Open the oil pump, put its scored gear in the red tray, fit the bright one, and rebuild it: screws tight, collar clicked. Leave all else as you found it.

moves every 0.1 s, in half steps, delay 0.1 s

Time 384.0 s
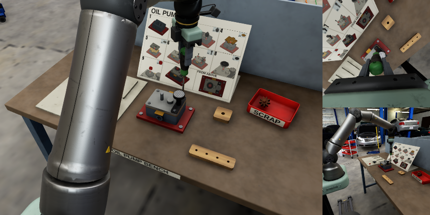C545 R515623432500600500538500408032e479540353

R500506500500548500500
R502506499500596500500
R500506500500614500500
R500506500500614500500e472506515
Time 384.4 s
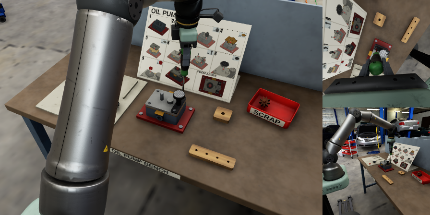C545 R516623432500600500494500400032e477540354

R500506500500614500500
R498506501500616500500
R500506500500616500500
R500506500500614500500
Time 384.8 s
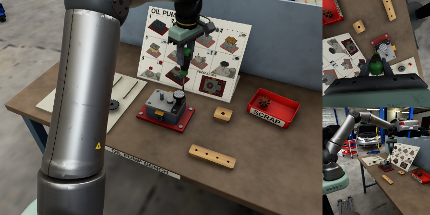C545 R515623432500600500414500448032e471541357

R499506503500614500500
R499506503500614500500e469512519
R499506503500614500500
R498506501500616500500
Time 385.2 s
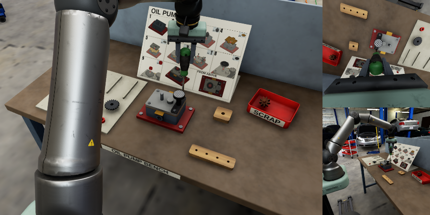C545 R515623432500600500405500530032e465543360

R500506500500616500500
R501506502500614500500
R499506503500614500500e471518520
R499506503499614498500
